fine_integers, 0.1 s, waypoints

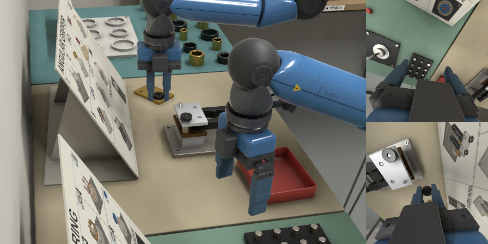R 584 -235 92, 0 0 -100, 99 -12 0, 24. L 534 217 162, 0 0 -100, 24 -97 0, 94. Base. Camera 819 961 770, -20 -83 -52, -98 22 4
58372,-23514,9194,-23529,-20777,23,2414,53415,21691,16211,31155,3803,-33,9400,0,0,0

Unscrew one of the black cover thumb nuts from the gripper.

59379,-24413,7121,-28903,-12273,7,15,53380,21615,16220,31154,3803,-37,9400,20,-7,3
